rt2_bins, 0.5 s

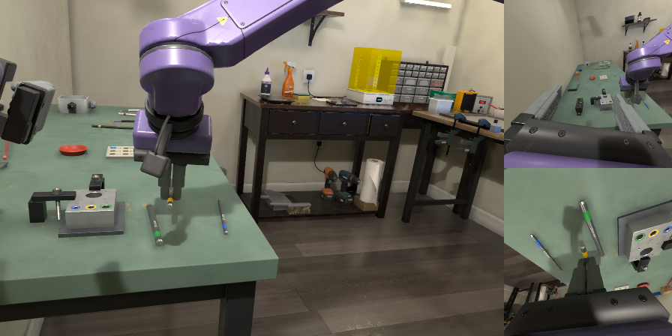R 612 -113 49, 30 -35 -89, 79 62 3, 7. L 560 173 225, 74 -67 -9, -66 -68 -33, 94. Camera 266 307 259, 44 -85 -30, -87 -48 8

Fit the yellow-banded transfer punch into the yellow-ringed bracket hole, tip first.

0 141 142 172 190 147 101 255 128 128 128 128 128 128 0
